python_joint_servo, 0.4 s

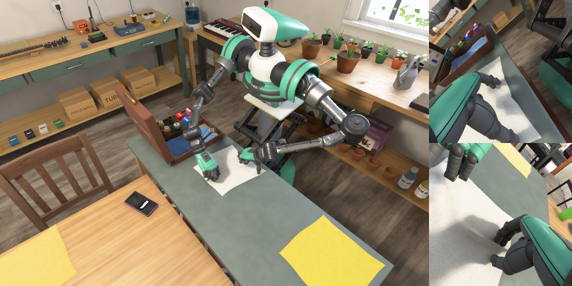R joints 73 -3 -62 54 76 -67 -45, 550 152 795, 1 -1 -100, 0 100 -1, 23, tips 15 28 125, 24 66 125, 6 66 125, -9 40 66, -22 39 59. L joints 32 79 -38 119 111 -60 -67, 372 220 796, -1 -7 -100, 1 100 -7, 96, tips 16 10 123, 24 -106 124, 6 -107 125, -10 -40 66, -21 -39 59. Torso joints 193. Base. Camera 996 783 1717, -44 -59 -68, -78 63 -4
right.servo_j([1.279, -0.048, -1.087, 0.949, 1.318, -1.178, -0.793])
right.gripper.move(0.023)
right.move_thumb(0.015, 0.028, 0.125)
right.move_index(0.024, 0.066, 0.125)
right.move_middle(0.006, 0.066, 0.125)
right.move_ring(-0.009, 0.040, 0.066)
right.move_little(-0.022, 0.039, 0.059)
left.servo_j([0.557, 1.381, -0.667, 2.080, 1.934, -1.053, -1.178])
left.gripper.move(0.096)
left.move_thumb(0.016, 0.010, 0.123)
left.move_index(0.024, -0.106, 0.124)
left.move_middle(0.006, -0.107, 0.125)
left.move_ring(-0.010, -0.040, 0.066)
left.move_little(-0.021, -0.039, 0.059)
torso.move(0.193)
base.move(0.000, 0.000, 0.000)

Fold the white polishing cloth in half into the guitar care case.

right.servo_j([1.280, -0.050, -1.087, 0.945, 1.319, -1.177, -0.794])
right.move_thumb(0.015, 0.029, 0.125)
right.move_index(0.023, 0.066, 0.126)
right.move_ring(-0.009, 0.040, 0.065)
right.move_little(-0.021, 0.039, 0.059)
left.servo_j([0.622, 1.300, -0.680, 2.105, 1.830, -1.106, -1.045])
left.gripper.move(0.075)
left.move_thumb(0.015, -0.005, 0.124)
left.move_index(0.024, -0.090, 0.126)
left.move_middle(0.006, -0.094, 0.125)
left.move_ring(-0.010, -0.040, 0.065)
left.move_little(-0.022, -0.039, 0.060)
